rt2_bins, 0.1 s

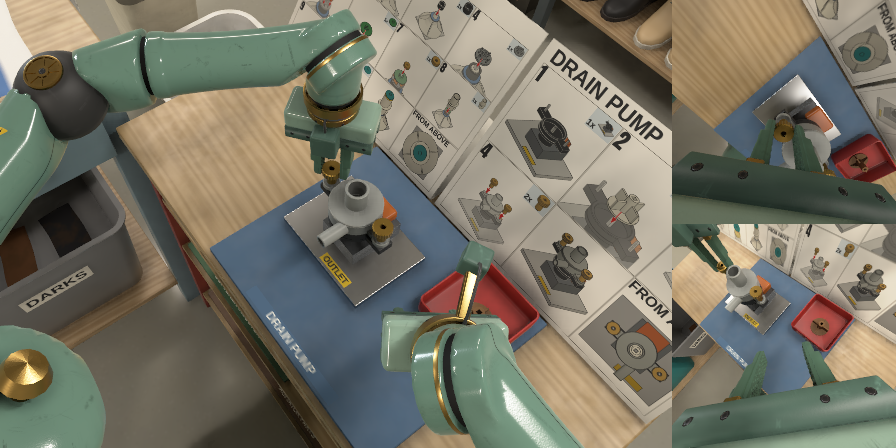R 513 -118 197, 43 33 -84, 60 -80 0, 50. L 639 114 139, 0 -1 -100, 39 -92 1, 25. Base. Camera 255 -184 831, 40 30 -87, 62 -78 2

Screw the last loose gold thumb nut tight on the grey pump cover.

0 128 128 128 128 128 128 140 128 128 128 128 127 85 255 128 128 128
